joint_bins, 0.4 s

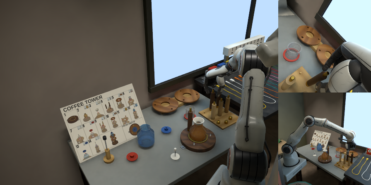R joints 65 33 81 23 65 -104, 449 -540 140, 0 0 -100, 100 0 0, 22, tips 21 36 177, 21 97 179, 9 61 105, -14 57 94, -31 55 85. Torso joints 396. Base. Camera -84 663 935, 59 -62 -52, -75 -66 -7

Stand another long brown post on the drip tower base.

128 129 126 127 129 128 27 128 132 128 128 123 127 128 128 128 128 128 128 128 128 128 128 128 128 128
